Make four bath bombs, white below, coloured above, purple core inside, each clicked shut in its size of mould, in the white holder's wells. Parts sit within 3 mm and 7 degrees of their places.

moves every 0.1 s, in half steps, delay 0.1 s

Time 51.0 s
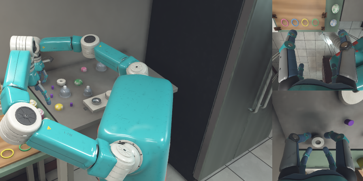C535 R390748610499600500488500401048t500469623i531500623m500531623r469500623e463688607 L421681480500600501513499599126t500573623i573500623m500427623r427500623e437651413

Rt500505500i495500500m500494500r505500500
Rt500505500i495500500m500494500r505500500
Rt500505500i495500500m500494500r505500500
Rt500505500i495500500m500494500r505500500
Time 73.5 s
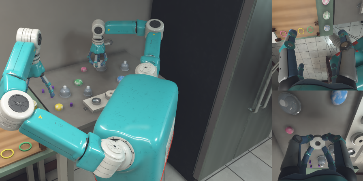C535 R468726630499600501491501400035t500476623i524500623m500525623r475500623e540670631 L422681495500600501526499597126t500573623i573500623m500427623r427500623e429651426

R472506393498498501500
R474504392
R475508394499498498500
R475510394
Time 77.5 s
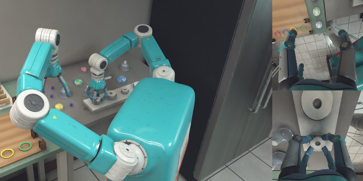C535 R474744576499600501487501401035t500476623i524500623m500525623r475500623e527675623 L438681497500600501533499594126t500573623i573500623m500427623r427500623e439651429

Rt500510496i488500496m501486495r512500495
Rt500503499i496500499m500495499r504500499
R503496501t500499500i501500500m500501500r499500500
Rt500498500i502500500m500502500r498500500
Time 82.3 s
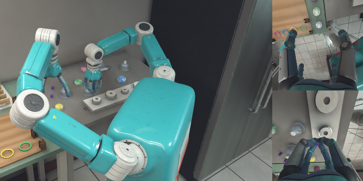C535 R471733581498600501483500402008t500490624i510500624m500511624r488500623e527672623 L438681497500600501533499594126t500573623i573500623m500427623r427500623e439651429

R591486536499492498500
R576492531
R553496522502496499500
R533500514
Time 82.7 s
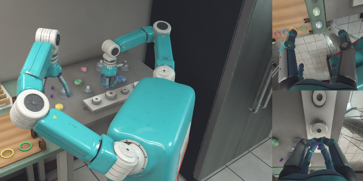C535 R489731589498600500487500401007t500490624i510500623m500511624r488500623e549669626 L438681497500600501533499594126t500573623i573500623m500427623r427500623e439651429

R516500506
hold
hold
hold
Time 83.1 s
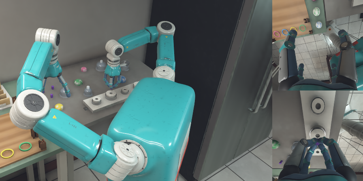C535 R492732590499600501488501401007t500490624i510500623m500511624r488500623e554669626 L438681497500600501533499594126t500573623i573500623m500427623r427500623e439651429

R501522497
R501544497499500498500
R499540498
R500524500
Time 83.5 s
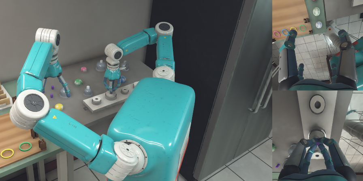C535 R492738590500600500488500401007t500490624i510500623m500511624r488500623e553671626 L438681497500600501533499594126t500573623i573500623m500427623r427500623e439651429

R502512499
R502506499
R502502499
hold
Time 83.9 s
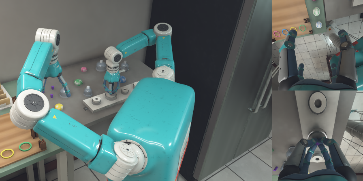C535 R491741590499600500488500401007t500491624i509500623m500511624r488500623e552672627 L438681497500600501533499594126t500573623i573500623m500427623r427500623e439651429

hold
Rt500506497i492500496m500491496r507500497
Rt500499500i499500500m500499500r501500500
Rt500498500i502500500m500501500r499500500
Rt500497500i503500500m500503500r497500500
Rt500497499i504500499m500504499r496500499
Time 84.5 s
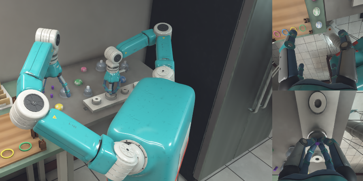C535 R492741589499600500488500401011t500488624i511500624m500513625r487500624e552672627 L438681497500600501533499594126t500573623i573500623m500427623r427500623e439651429

Rt500492499i508500499m500508499r492500499
Rt500488500i512500500m500514499r488500500
Rm500510499r492500500
Rt500494500m500506500
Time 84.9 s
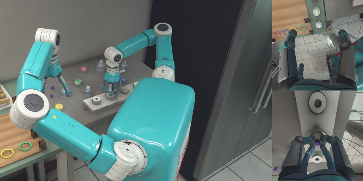C535 R492741590500600500488500401029t500479624i519500623m500521623r478500623e552672627 L438681497500600501533499594126t500573623i573500623m500427623r427500623e439651429

Ri503500500m500501500r499500500
Rt500500499
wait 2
R502494499
R502488499
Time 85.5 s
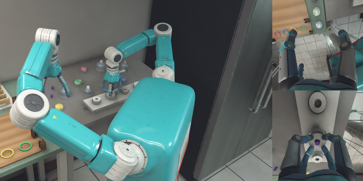C535 R492741590500600500488500401035t500476623i524500623m500524623r476500623e552672627 L438681497500600501533499594126t500573623i573500623m500427623r427500623e439651429

R502480499
R490472499
R466464499e471488496
R440462497500502500500
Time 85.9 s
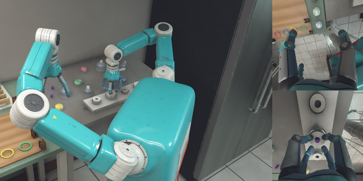C535 R491737589499600500488500401035t500476623i524500623m500524623r476500623e552671627 L438681497500600501533499594126t500573623i573500623m500427623r427500623e439651429

R419464494500504500500
R406472493500506500500
R402480493501506502500
R402486493501504502500
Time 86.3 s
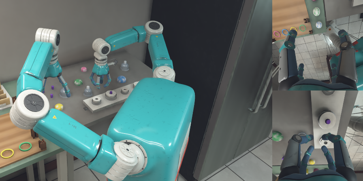C535 R477731589500600500486500401035t500476623i524500623m500524623r476500623e536670625 L438681497500600501533499594126t500573623i573500623m500427623r427500623e439651429

R401490492501504502500
R401496492501506502500e413506464
R402500493501506502500e417506459
R402506493500504500500e422512456
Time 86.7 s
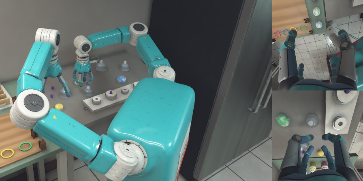C535 R452728587500600500482500402035t500476623i524500623m500524623r476500623e517672619 L437681497500600501533499594126t500573623i573500623m500427623r427500623e439651429

R402514493501504502500
R405524494501506502500
R410534495501506502500
R420540496501504502500
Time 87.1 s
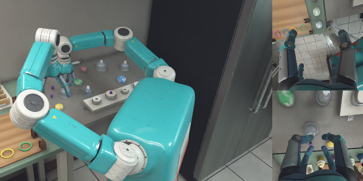C535 R431732585500600500478500402035t500476623i524500623m500524623r476500623e499676607 L437681497500600501533499594126t500573623i573500623m500427623r427500623e439651429

R437546496
R460542498501502502500
R478528500
R490514499
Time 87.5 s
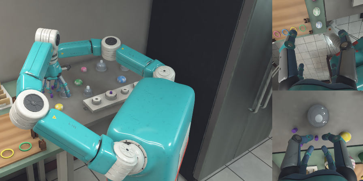C535 R416742585500600500476500403035t500476623i524500623m500524623r476500623e488684596 L437681497500600501533499594126t500573623i573500623m500427623r427500623e439651429

hold
hold
hold
hold
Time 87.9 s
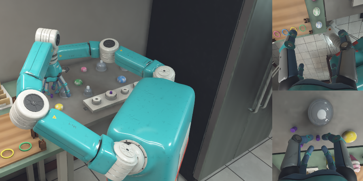C535 R415744585500600501476501403035t500476623i524500623m500524623r476500623e487685595 L437681497500600501533499594126t500573623i573500623m500427623r427500623e439651429

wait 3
R503508498498502501500t500504500i495500500m500495500r504500500
R503518498
R503522501t500504500i495500500m500495500r504500500
R502516499t500504500i494500500m500495500r504500500
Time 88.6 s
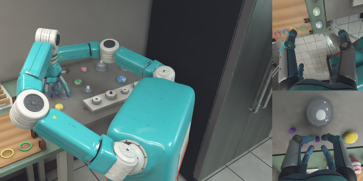C535 R415746584499600500475500403029t500479623i521500623m500522623r478500623e487686595 L437681497500600501533499594126t500573623i573500623m500427623r427500623e439651429

R502508499t500504500i495500500m500495500r504500500
Rt500504500i494500500m500495500r504500500
Rt500504500i494500500m500495500r504500500
Rt500504500i494500500m500495500r504500500
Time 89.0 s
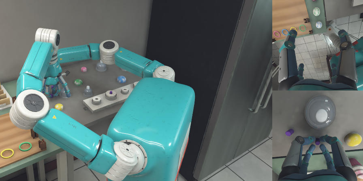C535 R415749584499600500475500403020t500483623i516500624m500516623r482500623e487688595 L437681497500600501533499594126t500573623i573500623m500427623r427500623e439651429

Rt500504500i494500499m500495499r505500500
Rt500504500i494500499m500494499r505500500
Rt500504500i494500499m500495500r505500500
Rt500501499i497500498m500498498r503500498
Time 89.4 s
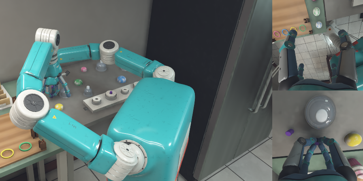C535 R415749584499600500475500403011t500488623i510500624m500512623r486500624e487688595 L437681497500600501533499594126t500573623i573500623m500427623r427500623e439651429

R503486501t500504497i492500495m500493495r508500495
R504472499t500508495i487500492m500488492r513500492
R513448501i486500492m500487493r513500493
R529430504m500488494
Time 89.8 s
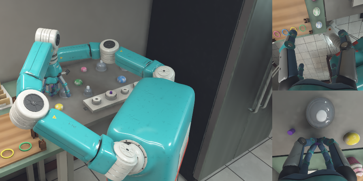C535 R415746585499600500475500403008t500488622i509500623m500510622r487500623e487686595 L437681497500600501533499594126t500573623i573500623m500427623r427500623e439651429

R555426511500498500500
R580434516m500489494
R597450519500496500500
R604464519499496498500
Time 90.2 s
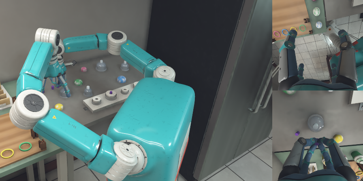C535 R426732587499600500476500403008t500489622i509500623m500510622r487500623e497677605 L437681497500600501533499594126t500573623i573500623m500427623r427500623e439651429

R607476520499496498500
R609484519499494498500
R610492521
R610498521499496498500
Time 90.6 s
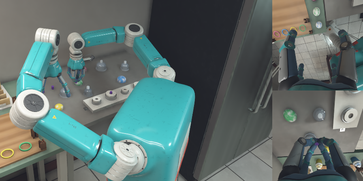C535 R449727591499600500479500402008t500489622i509500623m500510622r487500623e517672618 L437681497500600501533499594126t500573623i573500623m500427623r427500623e439651429

R610502521500494500500
R610502521
R610506521499496498500
R610508521499496498500
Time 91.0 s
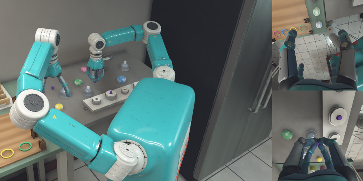C535 R473728596498600500482500402008t500489622i509500623m500510622r487500623e539670625 L437681497500600501533499594126t500573623i573500623m500427623r427500623e439651429

R607510520499496498500
R604512519500494500500
R596512518
R583512517500496500500
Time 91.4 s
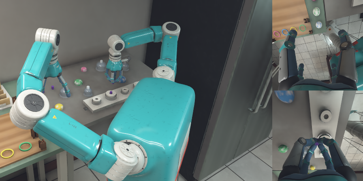C535 R496731600499600500486500401008t500489622i509500623m500510622r487500623e564669625 L438681497500600501533499594126t500573623i573500623m500427623r427500623e439651429

R558508512
R535504506
R516502502
hold
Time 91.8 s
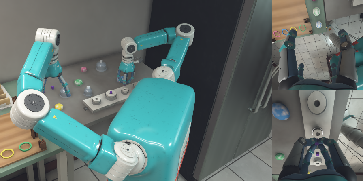C535 R509733603498600500488500401008t500489622i509500623m500510622r487500623e579668620 L438681497500600501533499594126t500573623i573500623m500427623r427500623e439651429

hold
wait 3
R501498502
hold
hold
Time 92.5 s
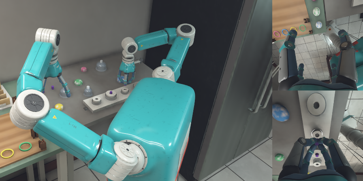C535 R510733603499600500488500401008t500489622i509500623m500510622r487500623e580668620 L438681497500600501533499594126t500573623i573500623m500427623r427500623e439651429

hold
R502522499502500499500
R503544501
R503540501
R502524499
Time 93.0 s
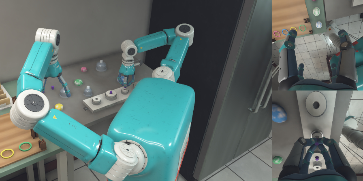C535 R510738603499600501487501401008t500489622i509500623m500510622r487500623e578668621 L438681497500600501533499594126t500573623i573500623m500427623r427500623e439651429

R502512499
R500506500
R500502500
hold
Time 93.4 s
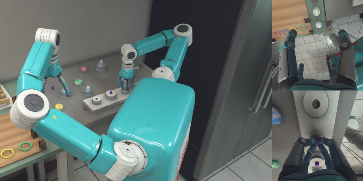C535 R510742603499600501488501401008t500489622i509500623m500510622r487500623e577669621 L438681497500600501533499594126t500573623i573500623m500427623r427500623e439651429

hold
hold
Rt500504498i493500497m500495498r507500497
Rt500499500i499500500m500499500r501500500
Rt500498500i501500500m500501500r498500500
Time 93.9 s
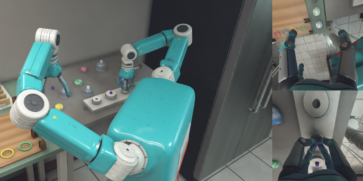C535 R510743603499600501488501401008t500489622i509500623m500510622r487500623e577669621 L438681497500600501533499594126t500573623i573500623m500427623r427500623e439651429

Rt500497500i503500500m500503500r497500500
Rt500497499i504500499m500504499r496500499
Rt500492500i512500499m500509500r492500500
R502496499t500491501i513500500m500511500r492500500
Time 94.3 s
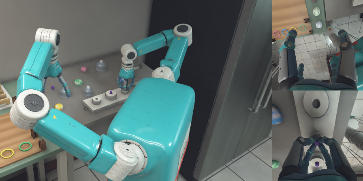C535 R510743603499600501488501401014t500486622i511500623m500513623r484500623e577669621 L438681497500600501533499594126t500573623i573500623m500427623r427500623e439651429

Rm500509501
Rt500496501
Rt500498500
hold
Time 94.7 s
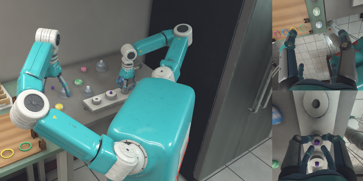C535 R510742603499600501488501401033t500477623i524500623m500523623r477500623e577669621 L438681497500600501533499594126t500573623i573500623m500427623r427500623e439651429

R500496500m500501500r499500500
R500490500
R502480499
R489470498
R465460494
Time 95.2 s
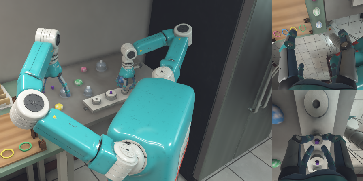C535 R510741603499600501487501401034t500476623i524500623m500524623r476500623e578668621 L438681497500600501533499594126t500573623i573500623m500427623r427500623e439651429

R437458492
R416458489
R405462487e398500517
R401468484
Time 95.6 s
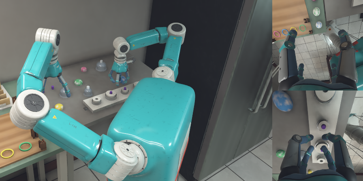C535 R497732602499600501488501401034t500476623i524500623m500524623r476500623e566670625 L438681497500600501533499594126t500573623i573500623m500427623r427500623e439651429

R399472486
R402478486
R399480486
R398484484
